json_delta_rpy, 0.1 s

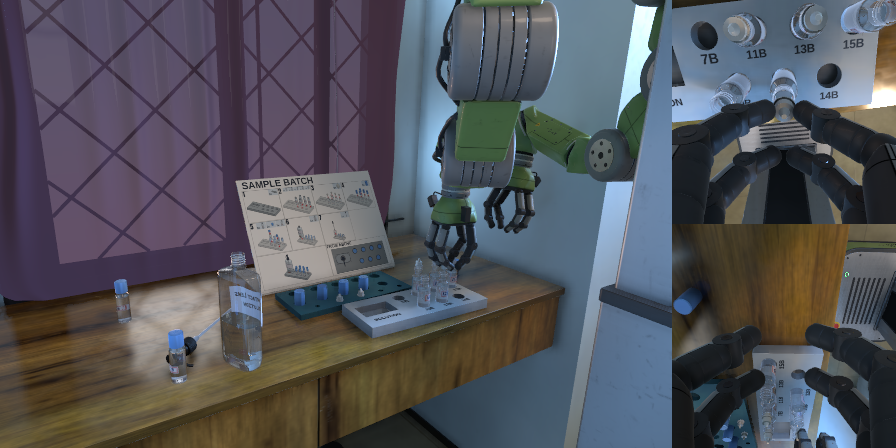R 418 -260 921, -2 21 -98, -100 -5 1, 30, tips 18 -23 146, 18 23 146, -18 23 147, -18 -23 147. L 366 -35 875, 1 0 -100, -13 -99 0, 11, tips 18 13 147, 18 -14 147, -18 -9 145, -18 10 145. Base. Camera -347 646 1206, 85 -47 -25, -48 -88 1

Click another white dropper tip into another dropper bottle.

{"right": {"grip": 0.23}, "left": {"position": {"x": 0.0, "y": 0.0, "z": -4.8}, "grip": 0.06}}
